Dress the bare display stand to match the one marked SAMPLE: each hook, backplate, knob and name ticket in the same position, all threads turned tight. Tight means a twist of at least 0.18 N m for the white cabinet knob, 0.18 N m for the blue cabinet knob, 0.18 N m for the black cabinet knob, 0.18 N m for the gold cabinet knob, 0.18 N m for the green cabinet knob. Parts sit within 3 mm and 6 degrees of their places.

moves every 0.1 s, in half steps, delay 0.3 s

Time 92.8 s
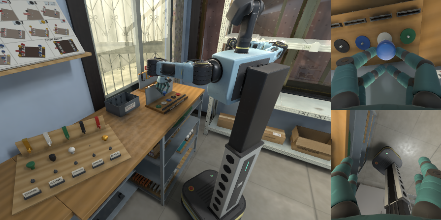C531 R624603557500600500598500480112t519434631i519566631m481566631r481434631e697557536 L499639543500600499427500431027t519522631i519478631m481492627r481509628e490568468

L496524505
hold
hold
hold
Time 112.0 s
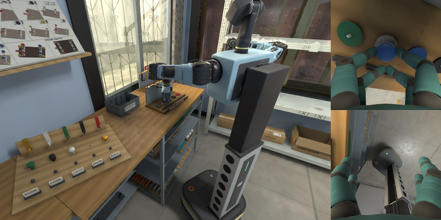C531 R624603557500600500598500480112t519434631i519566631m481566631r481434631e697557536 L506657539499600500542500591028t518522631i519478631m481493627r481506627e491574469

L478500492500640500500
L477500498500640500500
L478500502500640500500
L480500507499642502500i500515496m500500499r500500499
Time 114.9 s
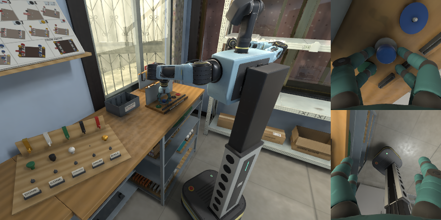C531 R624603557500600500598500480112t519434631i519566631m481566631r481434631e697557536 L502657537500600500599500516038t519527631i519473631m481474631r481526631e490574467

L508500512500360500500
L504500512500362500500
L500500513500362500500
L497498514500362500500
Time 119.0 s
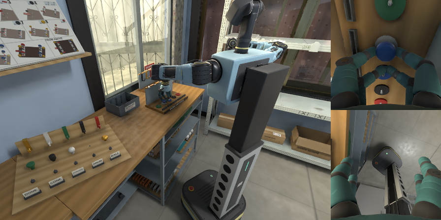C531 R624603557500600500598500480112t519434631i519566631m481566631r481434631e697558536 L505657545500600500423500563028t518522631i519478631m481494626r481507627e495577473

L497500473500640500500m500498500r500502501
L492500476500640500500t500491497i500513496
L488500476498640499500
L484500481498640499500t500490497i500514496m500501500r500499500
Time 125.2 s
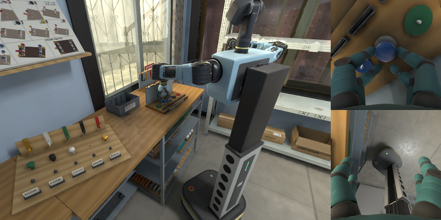C531 R624603557500600500598500480112t519434631i519566631m481566631r481434631e697557536 L501658545500600500402500480033t519524631i519475631m481485631r481515631e496576473

Lm500505500r500495500
Lm500505500r500495500
Lt500494498i500509498m500507497r500493497
Lt500484494i500524491m500520488r500480488
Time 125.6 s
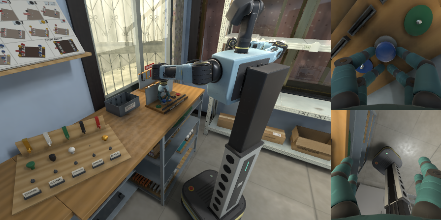C531 R624603557500600500598500480112t519434631i519566631m481566631r481434631e697557536 L501658545500600500402500480033t519524631i519475631m481491631r481509631e496576473

Lt500475489i500537481m500532476r500468476
Lt500474488i500539478m500534473r500466473
L501498496500508500500t500474488i500539478m500533474
L510498497500548500500r500467474
L517498496500596500500
L522498493500628500500
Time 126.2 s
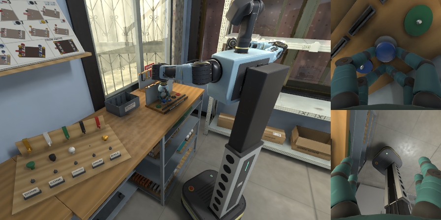C531 R624603557500600500598500480112t519434631i519566631m481566631r481434631e697557536 L501658545500600500402500480027t519521630i519478631m481495630r481505630e496576473

L521498489500640500500
L519498484500642500500
L516498480500642500500
L511498476500642500500
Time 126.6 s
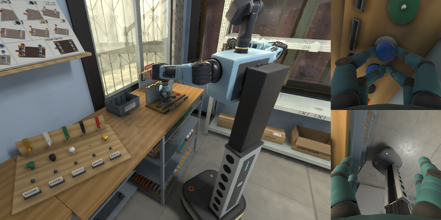C531 R624603558500600500598500480112t519434631i519566631m481566631r481434631e697557536 L503658545500600500407500538026t519521630i519478631m481495630r481505630e496576473

L507498475500642500500
L502498473500642500500
L497498473498642499500
L491498473498644499500e488490487
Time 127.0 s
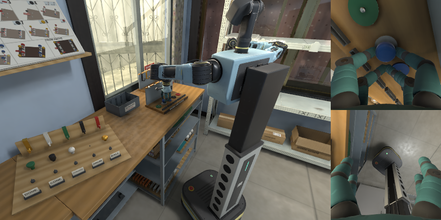C531 R624603558500600500598500480112t519434631i519566631m481566631r481434631e697557536 L506658542499600500471500596026t519521630i519478631m481495630r481505630e494576472

L486498475500644500500e487490484
L482498480500642500500e490492488
L480498484500642500500e492496488
L476498489500642500500e495498496
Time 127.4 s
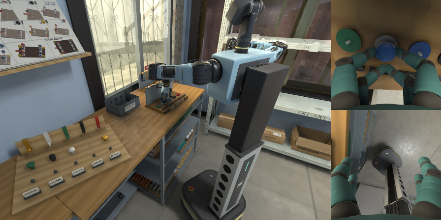C531 R624603558500600500598500480112t519434631i519566631m481566631r481434631e697557536 L506658538500600500557500582026t519521630i519478631m481495630r481505630e491575469

L476498495500642500500
L477498500500642500500
L479498505500634500500
L485498505500594500500
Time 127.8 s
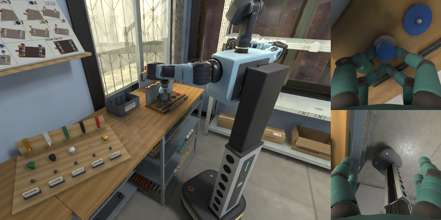C531 R624603557500600500598500480112t519434631i519566631m481566631r481434631e697557536 L502658536500600500600500508026t519521630i519478631m481495630r481505630e489574466

L493498502500548500500
hold
hold
hold
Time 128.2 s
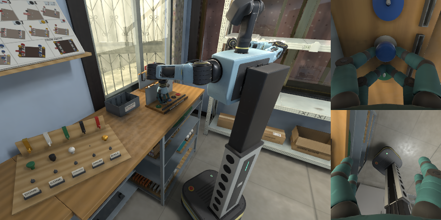C531 R624603557500600500598500480112t519434631i519566631m481566631r481434631e697557536 L499658537500600500580500440026t520521630i519478631m481495630r481505630e490574466

Lt499481492i500531485m500526482r500474482
Lt500493498i500511497m500510495r500490495
L499498497500504500500t500501500i500499500m500499500r500501500
Lt500503500i500497500m500497500r500503500
Lt500504500i500495500m500495500r500505500
L501496498t499510500i500491500m500481500r500519500
L500478496t499509501i500493500r500519501
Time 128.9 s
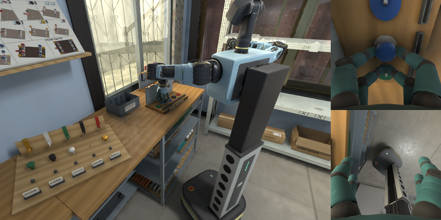C531 R624603557500600500598500480112t519434631i519566631m481566631r481434631e697557536 L499658537500600500578500438029t520522630i519477631m481494630r481506630e490574466

L500454496t499503501i500499500m500485501
L493420489500494500500t499497500
L484402479500484500500t499495500i500503500m500496500
L456418447500458500500m500498500
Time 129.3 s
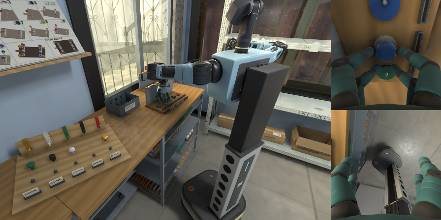C531 R624603557500600500598500480112t519434631i519566631m481566631r481434631e697557536 L499657537500600500578500437045t520531630i519470631m481480631r481520631e489573466

L428452413500430500500r500501500
L407484388501412498500
L403498378499404497500e464490386
L401504377498402499500e474490388
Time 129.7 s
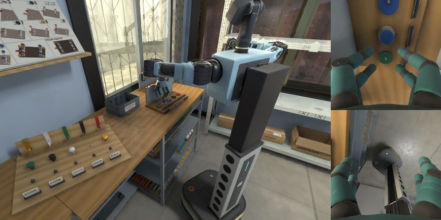C531 R624604558500600500598500480112t519434631i519566631m481566631r481434631e697557536 L496642534499600500584501445040t518528631i519472631m481473631r481527631e485566460

L401504377498402499500
L403506378498402499500
L402504380498402499500
L402504380498402499500
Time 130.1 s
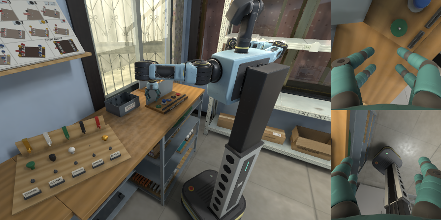C531 R623603557500600500598500480112t519434631i519566631m481566631r481434631e697557536 L479640513500600501600500499039t518527631i519472631m481473631r481527631e478564439

L400504379497402501500
L403504378497404501500
L403504378497404501500
L404504380499404502500
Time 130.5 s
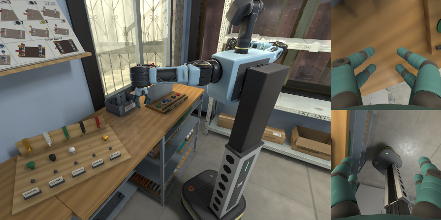C531 R624603557500600500598500480112t519434631i519566631m481566631r481434631e697557536 L461641492501600501582499557039t518527631i519472631m481473631r481527631e477564420

L404504380499404502500
L404502380499404502500
L404502380497404501500
L408502386497408501500
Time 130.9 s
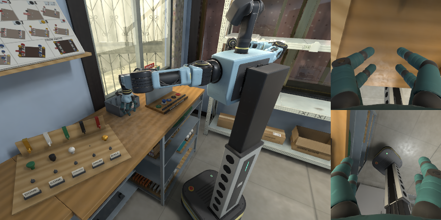C531 R623603557500600500598500480112t519434631i519566631m481566631r481434631e697557536 L444642470501600500535499594039t518527631i519472631m481473631r481527631e480565406

L415504397499416502500
L431502416499432502500
L450500439499450502500
L473498464499472502500
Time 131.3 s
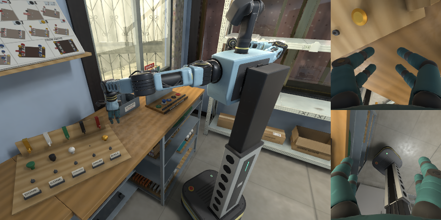C531 R623603557500600500598500480112t519434631i519566631m481566631r481434631e697557536 L426643449501600500476500597039t518527631i519472631m481473631r481527631e482565402

hold
L499498497
hold
hold
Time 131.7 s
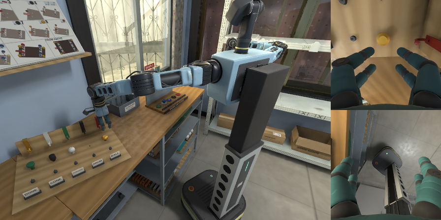C531 R623603557500600500598500480112t519434631i519566631m481566631r481434631e697557536 L416643436501600501444500583039t518527631i519472631m481473631r481527631e481566403

hold
hold
L504498501
L506498502
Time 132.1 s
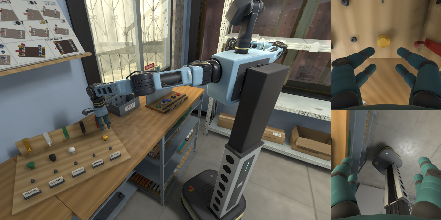C531 R623603557500600500598500480112t519434631i519566631m481566631r481434631e697557536 L415643436500600500443500582039t518527631i519472631m481473631r481527631e481566404

hold
hold
hold
L506520496500498500500t500502500i500499500m500499500r500501500
L510546495
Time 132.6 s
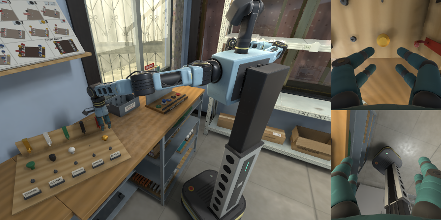C531 R623603557500600500598500480112t519434631i519566631m481566631r481434631e697557536 L416643436500600500444500583039t518527631i519472631m481473631r481527631e481566403

L511572493t500501500e492508521
L511586493500498500500m500499500r500501500
L507576494
L506558496
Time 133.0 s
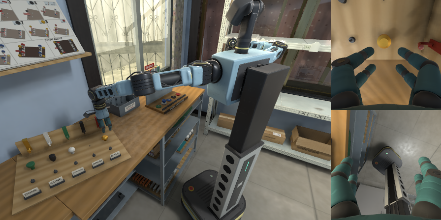C531 R623603557500600500598500480112t519434631i519566631m481566631r481434631e697557536 L417649436500600500443500582041t518529631i519472631m481472631r481528631e481567404

L503530497499500502500
hold
hold
L503498499
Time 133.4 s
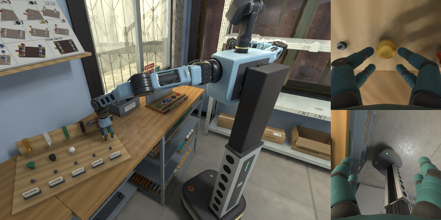C531 R623603557500600500598500480112t519434631i519566631m481566631r481434631e697557536 L417662435501600500442500582041t518528631i519471631m481472631r481528631e480570409

hold
Lt500496500i500505500m500505500r500495500
hold
Lt500496500m500505500r500495500
Lt500496500i500505500m500505500r500495500
